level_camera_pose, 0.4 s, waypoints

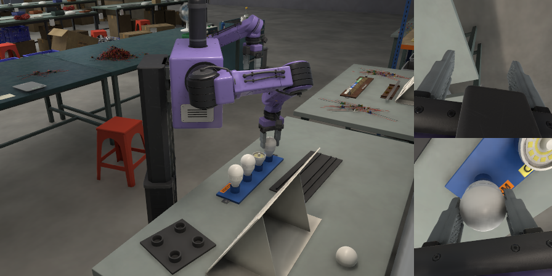R 265 678 1349, 0 100 1, -95 0 -32, 56. L 217 443 1713, 0 100 0, -51 0 86, 76. Base. Camera 770, 0 43 90, 100 1 0
R566669587500600501405500468056 L554611678500600500449500586076 B500500500

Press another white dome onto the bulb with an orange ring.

R567669587500600500405500468046
